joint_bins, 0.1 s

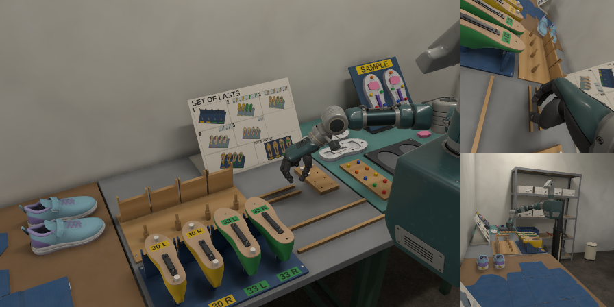R joints 69 47 -80 101 77 -50 -3, 544 -64 100, -1 0 -100, 57 82 0, 19, tips 15 30 125, 23 64 125, 6 64 125, -10 40 66, -21 39 59. Torso joints 713. Base. Camera -244 702 880, 71 -46 -53, -56 -83 -3

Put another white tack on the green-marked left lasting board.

125 131 130 118 135 130 116 50 128 128 128 128 128 128 128 128 128 128 128 128 128 128 128 128 128 128 128
